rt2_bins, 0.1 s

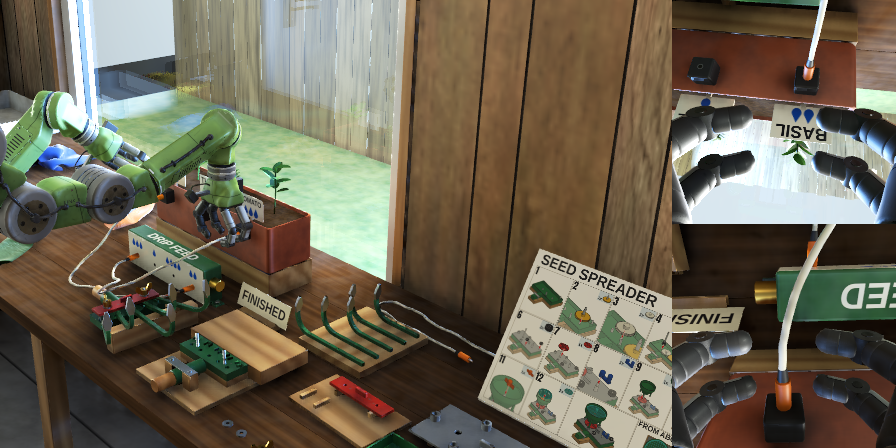R 637 -153 958, -1 0 -100, 0 100 0, 41, tips 19 -28 131, 18 29 131, -18 29 131, -18 -29 131. L 607 119 1055, 73 -10 -67, 4 99 -10, 41, tips 18 28 130, 18 -29 130, -18 -29 130, -18 29 131. Base. Camera -473 -1643 1798, 64 66 -40, 72 -69 2

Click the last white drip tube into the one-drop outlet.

0 128 128 135 128 127 126 171 128 128 128 128 128 128 128 128 128 128 128 128 126 122 128 128 128 128 171 128 128 128 128 128 128 128 128 128 128 128 128 128 128 128
